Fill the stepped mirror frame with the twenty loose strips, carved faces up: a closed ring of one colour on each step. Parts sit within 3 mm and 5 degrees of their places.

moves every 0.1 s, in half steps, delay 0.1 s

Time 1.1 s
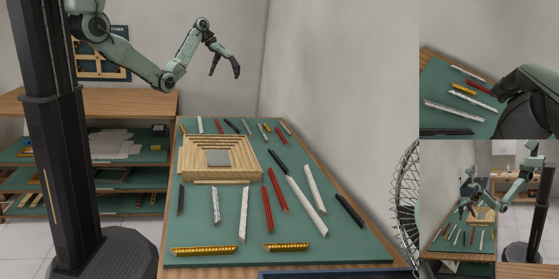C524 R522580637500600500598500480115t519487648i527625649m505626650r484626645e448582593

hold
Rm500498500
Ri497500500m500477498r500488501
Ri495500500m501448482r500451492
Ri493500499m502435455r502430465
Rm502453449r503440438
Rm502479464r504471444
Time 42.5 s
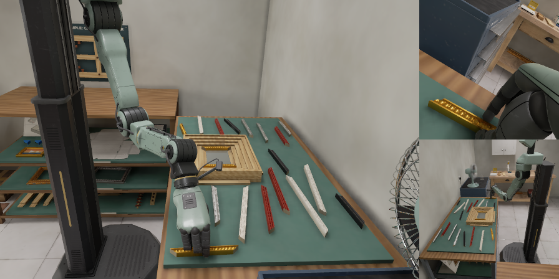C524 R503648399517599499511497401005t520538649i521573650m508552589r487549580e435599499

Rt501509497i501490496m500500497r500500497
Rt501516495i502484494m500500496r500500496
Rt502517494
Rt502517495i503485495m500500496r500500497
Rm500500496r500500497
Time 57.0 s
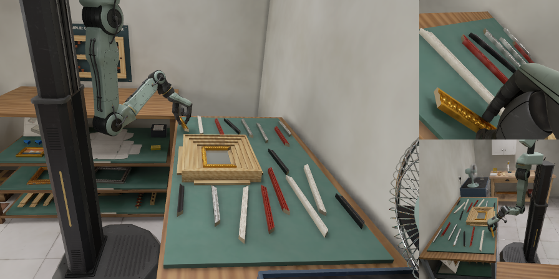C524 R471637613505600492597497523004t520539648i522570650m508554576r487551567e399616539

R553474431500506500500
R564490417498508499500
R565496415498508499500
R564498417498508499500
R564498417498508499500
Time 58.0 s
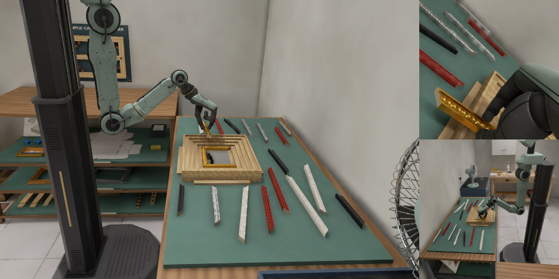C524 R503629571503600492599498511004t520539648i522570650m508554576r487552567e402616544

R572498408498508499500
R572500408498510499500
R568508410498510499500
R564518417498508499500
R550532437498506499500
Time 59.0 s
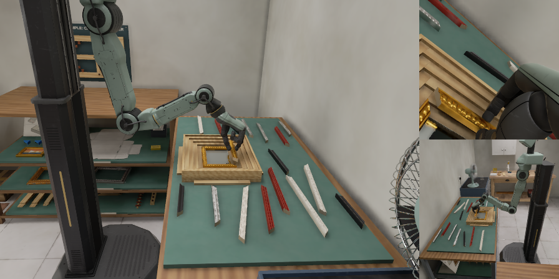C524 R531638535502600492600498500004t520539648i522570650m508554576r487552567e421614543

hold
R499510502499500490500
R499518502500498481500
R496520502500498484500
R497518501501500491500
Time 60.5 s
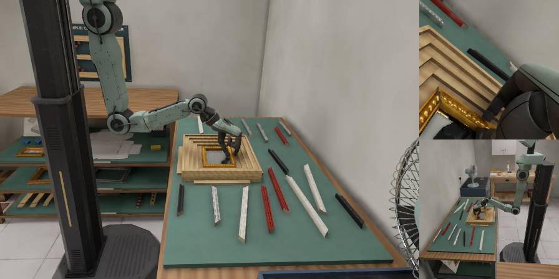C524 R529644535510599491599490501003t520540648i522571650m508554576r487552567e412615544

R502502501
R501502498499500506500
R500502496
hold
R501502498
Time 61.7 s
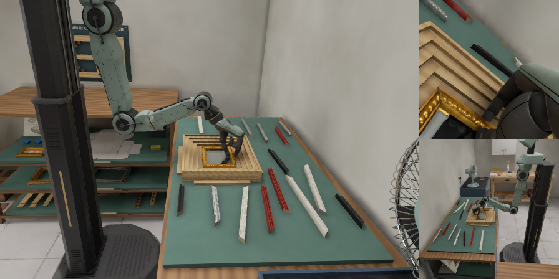C524 R530645535503599490600497501004t520540648i522571650m508554576r487552567e417615543

hold
Rt503513496i502486495
Rt501505498i501494498
Rt500499500i500501500
hold
Ri500501500
Rt501500500i500501500
Rt500498500i499502500
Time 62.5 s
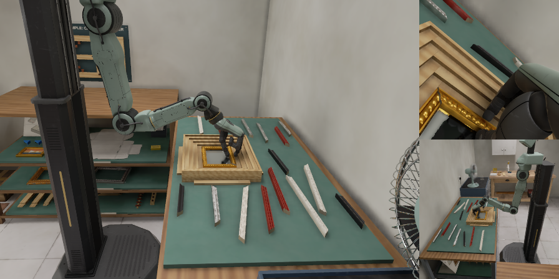C524 R530645535503599490600497501006t520538648i522573650m508554576r487552567e417615543

Rt500496500i499504500
hold
Rt501496500i500502500
hold
hold
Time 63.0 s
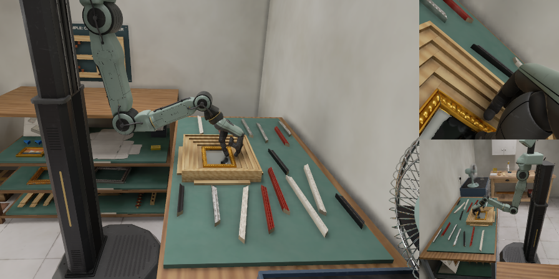C524 R530645535503599490600497501011t519535648i521576650m508554576r487552567e417615543

R503498499
R503492499
R500484500t500501500
R500484500t500502500i500502500m500500502r500499503
R500488500t499502501m500498507r500497507
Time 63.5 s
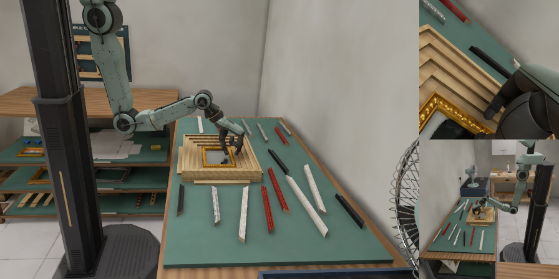C524 R530642535503599490600497501013t520534648i521577650m508554576r487552567e417615543

Rm500499505r500497508
R500498500t499500501i499500500m500499508r500498508
Rm500500506r500500505
Rm500500506r500500504
hold
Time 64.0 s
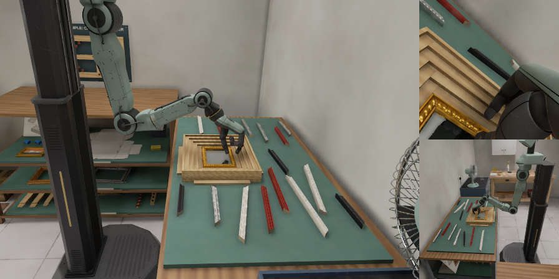C524 R530641535503599490600497501011t519535649i520578650m508552586r487548578e418615543

R504492500m500500503
R514480499502498501500
R539464498503496499500
R567452498504494500500
R590460498504492500500
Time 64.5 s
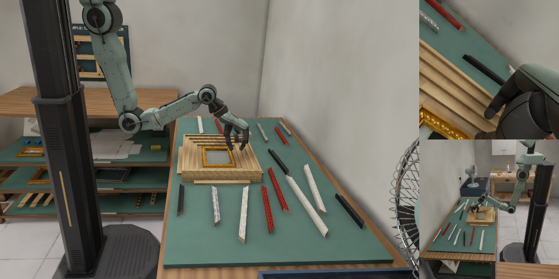C524 R536635535503600492600497503011t519535649i520578650m508552590r487548580e423614542

R605478496504492500500
R610492496507492500500
R610494496505492499500
R608496495505492499500
R605498496507492497500
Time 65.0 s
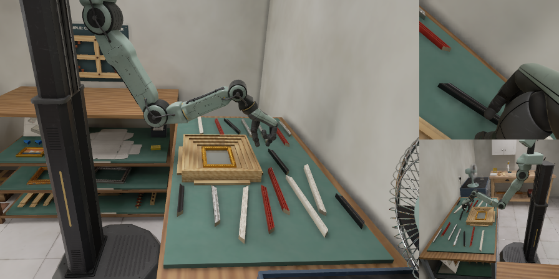C524 R565631534502600497599498511011t519535649i520578650m508552590r487548580e451603539

R584510497505492496500
R558524497504494498500
R531528500
R512522500
R502514501
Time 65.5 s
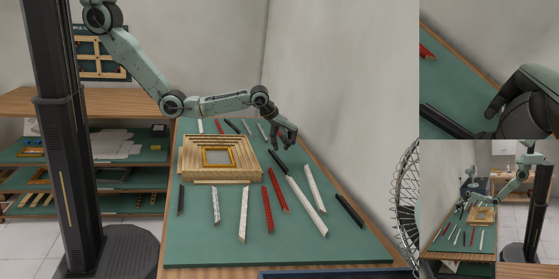C524 R582635534502600501599498516011t519535649i520578650m508552590r487548580e467592535

R499506502
hold
hold
R500512500
R497526501
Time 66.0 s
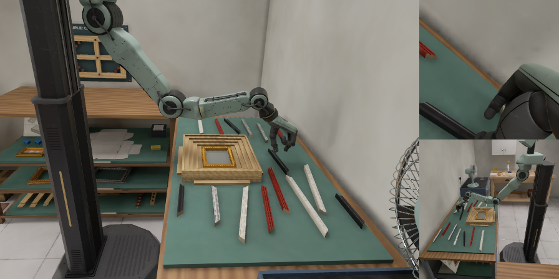C524 R582636534503600501599497515011t519535649i520578650m508552590r487548580e467592536

R496534502
R496534502
R497532501
R497530501
R500522500
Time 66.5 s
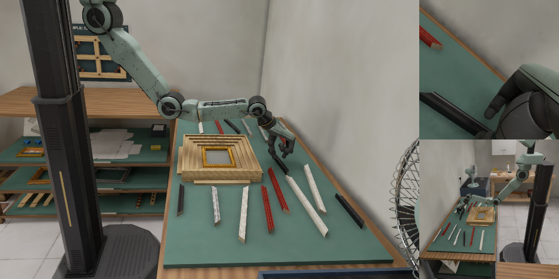C524 R581646534503600501599497515011t519535649i520578650m508552590r487548580e465593536

R500514500
R500506500
R500502500
hold
hold
Rt500505500i500496500
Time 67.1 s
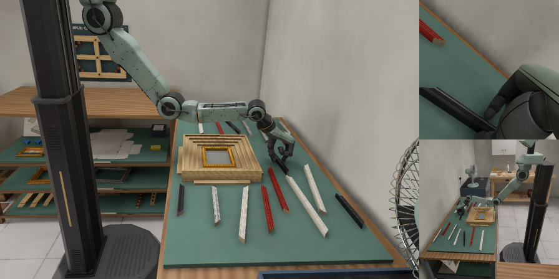C524 R581648534503600501599497515011t519535649i520578650m508552590r487548580e465594536

Rt500506500i501495500
Rt500506500i501494500
Rt500506500i501494500
Rt500504499i500496499
Rt501510496i501490496m500500497r500500497
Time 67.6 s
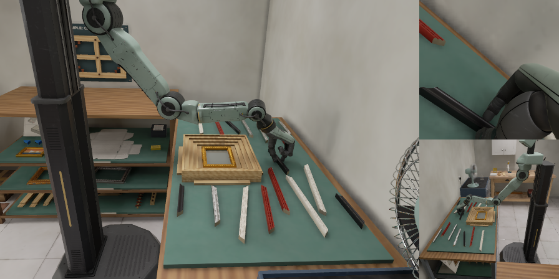C524 R581648534503600501599497515004t519540650i521573651m508552590r487548580e465594536

Rt502517494i503484494m500499496r500500496
Rt502518494i503483494
Rt502518494m500500496r500500497
Rm500500496r500500497
Rm500500496r500500497
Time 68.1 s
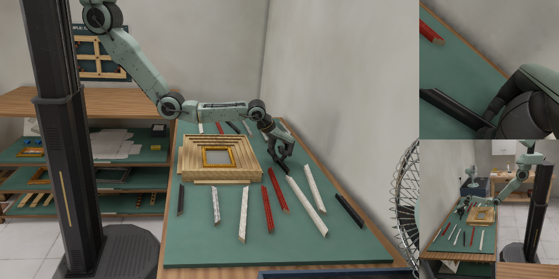C524 R581648534503600501599497515002t519541648i522572650m508552585r487548575e465594536

Rm500500496r500501497
Rm500500496r500501497
R500494500
R500484500m500500497r500501497
R500472500
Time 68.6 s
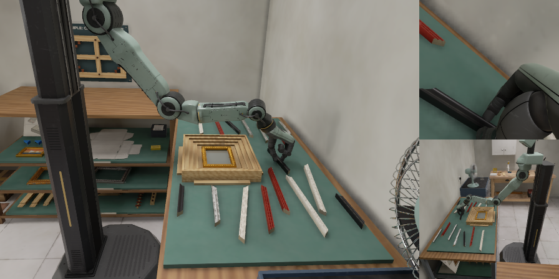C524 R581647534503600501599497515002t519541648i522572650m508552579r487549570e465594536

R499464502498498499500m500501498r500501498
R500464507500492500500
R503468518500484500500m500502499r500502499
R506462532500472500500
R508450549500458500500
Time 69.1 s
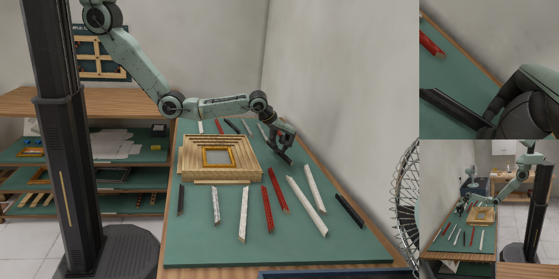C524 R582637538504600500596496528003t519541648i522572650m508554576r487552568e468592536

R509440559502448501500
R509436562502444501500
R509434562503442499500
R510434565503442499500
R510434565502444501500
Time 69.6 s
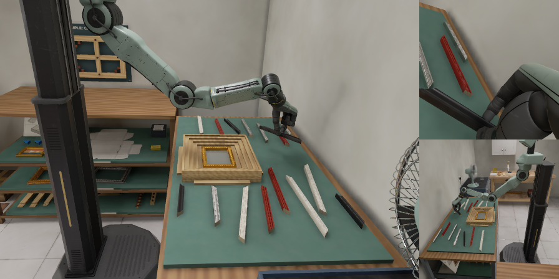C524 R584622553504600503573496568003t519541648i522572650m508554576r487552568e478582536

R509436562502446501500
R507446554502452501500
R504460540502464501500
R503474523502480501500
R502488508502492501500
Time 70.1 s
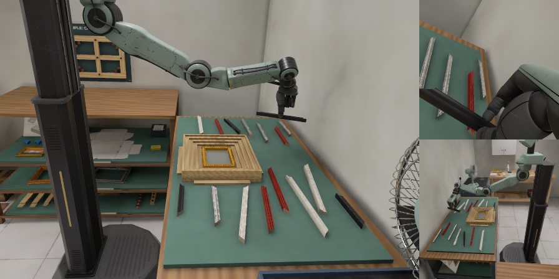C524 R586608568502600504538495592003t519541648i522572650m508554576r487552568e492562539

hold
hold
hold
R500506500e500510500
R500518500e500522500
R500532500e500534500
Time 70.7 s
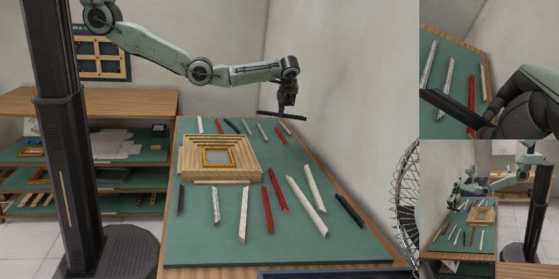C524 R586607568501600505536495593003t519541648i522572650m508554576r487552568e494559540

R500544500e500542500
R500554500e497546501
R500554500t503517494e497546501
R500548500e500544500
R500542500e500544500
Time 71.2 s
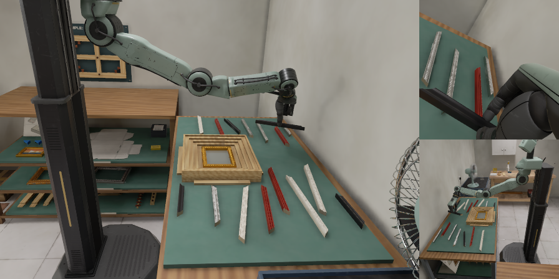C524 R586620568501600505536495593003t519541648i522572650m508554576r487552568e494570540

R500542500e500544500
R500540500e500544500
R500542500e500544500
R500544500e500544500
R500544500e500544500
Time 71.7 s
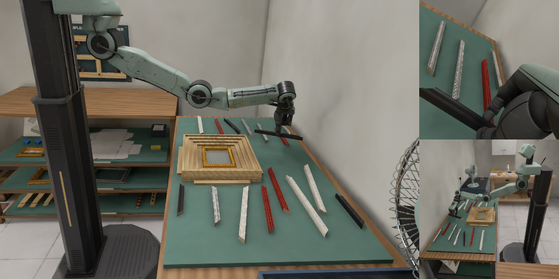C524 R586633568501600505537495593003t520541648i522572650m508554576r487552568e494585540

R500540500e500544500
R500530500e500544500
R500516500e500528500
hold
hold
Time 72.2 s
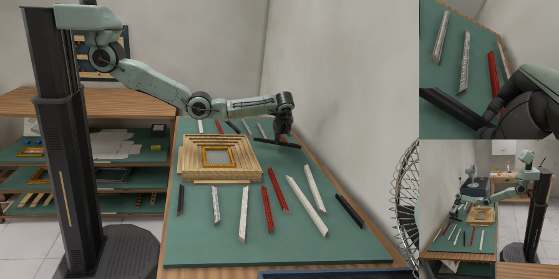C524 R586642568501600505537495593003t520541648i522572650m508554576r487552568e494594540

hold
hold
R500510500
R500516500
R498520499
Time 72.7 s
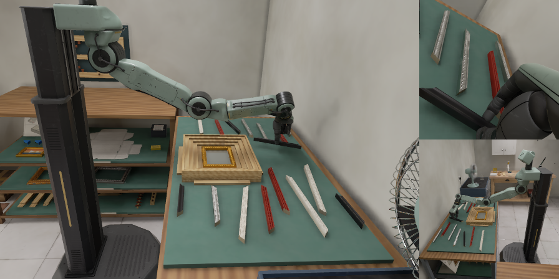C524 R586642568501600505537495593003t520541648i522572650m508554576r487552568e494593540

R498520499
R500520500
R500518500499498497500
R500514500
R500508500500500500500
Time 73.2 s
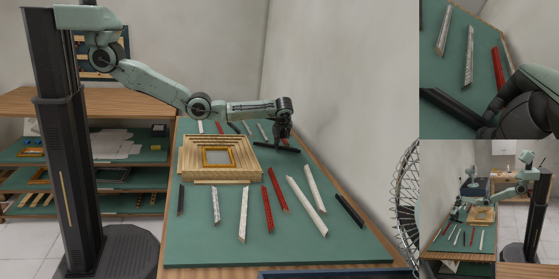C524 R586647568502600505536495593003t520541648i522572650m508554576r487552568e493594540

R500504500
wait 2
Rt502509498i501491498
Rt500499500i500499500
Ri500501500
hold
Rt500500499i500501500
Rt500499500
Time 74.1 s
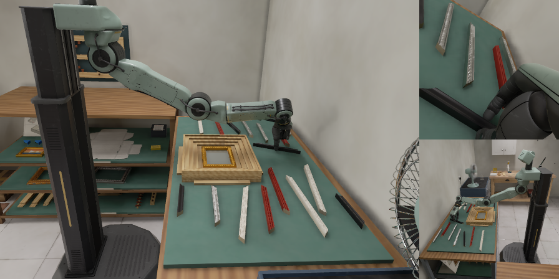C524 R586648568502600505536495593006t519539648i521574650m508554576r487552568e493594540

Rt500497500i499503500
Rt500496500
Rm500500501r500499501
Rt500498500m500498504r500498505
R500498500m500496506r500497508
R500496500m500500506r500497508
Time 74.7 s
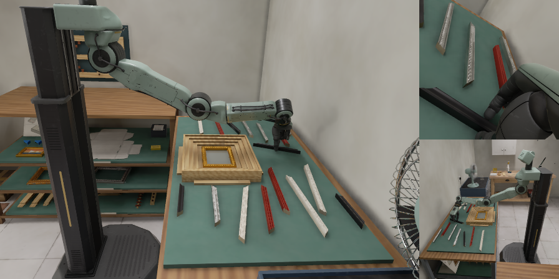C524 R586649568502600505536495593011t519535648i520577650m508554577r487551569e493594540

R500492500m500500505r500499506
R500486500r500500504
R499484502m499500503r500500503
R499486502m499500503
R500492500
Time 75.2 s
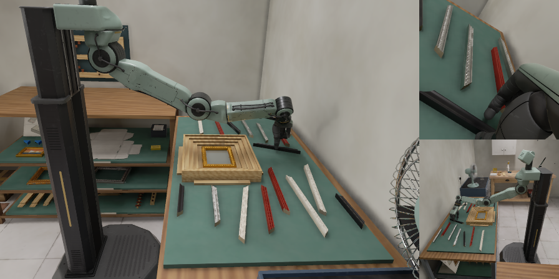C524 R586646568502600505536495593011t519535648i520578650m508552585r487549579e493594540

Rm500500503
Rm500500503
Rm500501502
hold
R500496500500502500500
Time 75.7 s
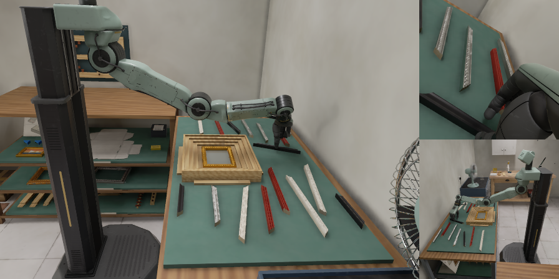C524 R586645568502600505536495593011t519535648i521578650m508552589r487548580e493594540

R500492500500506500500
R502490501501516503500
R504488500502532504500
R507488500503546507500
R507492500505554508500
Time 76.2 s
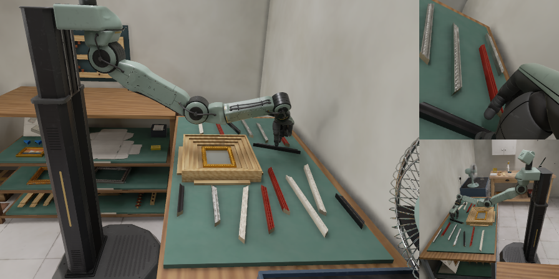C524 R587642568500600506557495582011t519535648i521578650m508553589r487548580e490601540

R509496501506558506500
R507498500506560506500
R505496499506560506500
R504496500507560504500
R504496500505560503500
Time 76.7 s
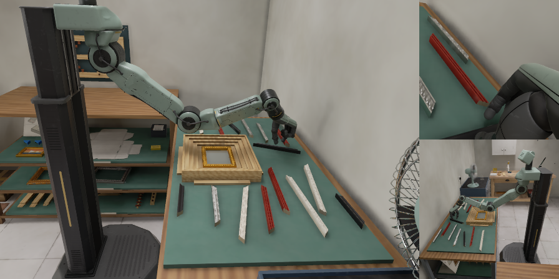C524 R589641568499599512590496543011t519535648i521578650m508553589r487548580e483611543

R503496499505560503500
R501496498508560502500
R500496500509560501500
R498498499507560500500
R497496501507560500500
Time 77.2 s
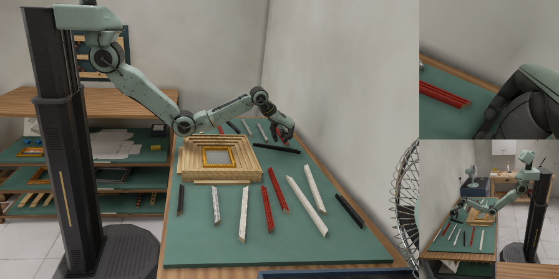C524 R590640568506598519599496487011t519535648i521578650m508553589r487548580e477618550

R496498502508560498500
R495498501507560497500
R495496501507560497500
R495496501507560497500
R493496503505562496500
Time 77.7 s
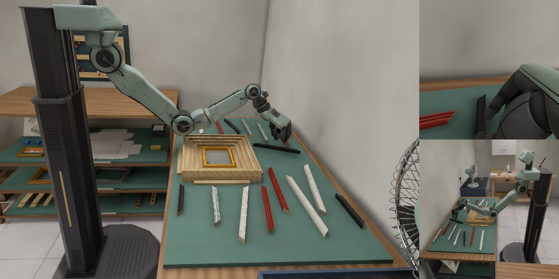C524 R589639568520596519576497434011t519535648i521578650m508553589r487548580e474620558

R493496503505562496500
R491498504503560495500
R491498504503560495500
R491498504504560493500
R490496505502562492500
